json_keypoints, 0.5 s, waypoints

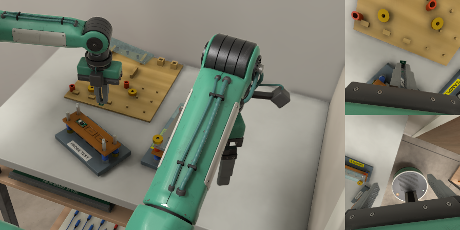R 578 11 301, 0 0 -100, 0 -100 0, 110. L 378 453 71, 0 1 -100, 96 -30 0, 8. Base. Camera 384 -530 917, 14 72 -68, 99 -15 5
{"right": {"points": [578.3, 11.1, 420.6, 578.0, 75.8, 300.5, 578.0, -54.2, 300.8]}, "left": {"points": [377.6, 452.4, 191.5, 391.1, 449.4, 71.5, 364.8, 457.5, 71.5]}, "base": [0.0, 0.0, 0.000]}

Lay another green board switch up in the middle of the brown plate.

{"right": {"points": [578.0, 10.7, 420.7, 577.9, 75.6, 300.7, 577.9, -54.4, 300.8]}, "left": {"points": [366.4, 414.9, 203.0, 374.5, 404.4, 83.0, 359.8, 426.5, 83.0]}, "base": [-0.1, 0.0, 0.000]}
